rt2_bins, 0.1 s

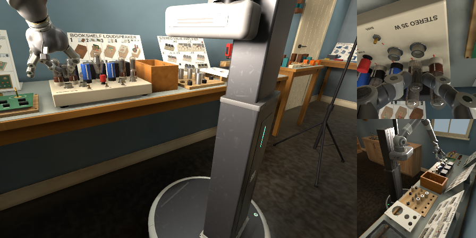R 514 343 962, 48 -37 -79, 59 81 -2, 15, tips 0 -20 176, 30 106 171, 0 18 178, -30 105 171. Base. Camera -289 625 1086, 57 -71 -41, -77 -64 4

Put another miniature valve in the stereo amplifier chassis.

0 129 127 126 128 128 128 254 128 128 128 128 128 128 128 128 128 128 128 128 128 128 128
